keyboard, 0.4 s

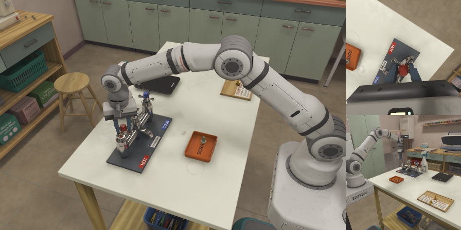R -192 717 737, 0 100 0, -97 0 -22, 31. Base. Camera 900, -1 66 75, 100 1 0

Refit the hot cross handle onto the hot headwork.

> a16 f6 w13 q9 x14
